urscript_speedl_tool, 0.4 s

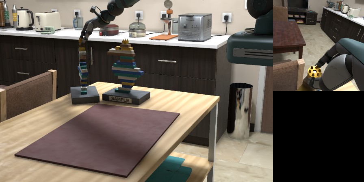R -261 236 1730, -53 83 -15, -40 -9 91, 12, tips 14 28 124, 15 65 125, 7 45 63. Base. Camera 526, 0 27 96, 100 1 0

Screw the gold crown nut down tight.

speedl(in_tool([-0.004, -0.002, -0.004, -0.13, 0.38, 0.22]), a=5)
rq_move(255)
set_thumb([0.000, 0.000, 0.000])
set_index([0.000, 0.000, 0.000])
set_middle([0.000, 0.000, 0.000])
set_base([0.000, 0.000, 0.000])
